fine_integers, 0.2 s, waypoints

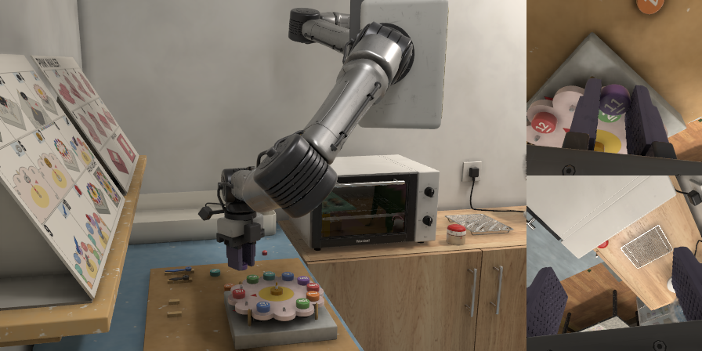R 48 -622 488, 0 0 -100, 0 -100 0, 94. L 320 283 110, 0 0 -100, -50 -87 0, 25. Base. Camera -22 1325 542, 26 -94 -21, -96 -27 -1
4799,-62242,48797,-31407,-2,-6,9400,32018,28291,11046,-30310,8142,-49,2503,0,0,0

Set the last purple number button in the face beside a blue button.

4791,-62243,48798,-31416,0,0,9400,30004,33376,11191,-30313,8135,-17,1639,-2,2,0
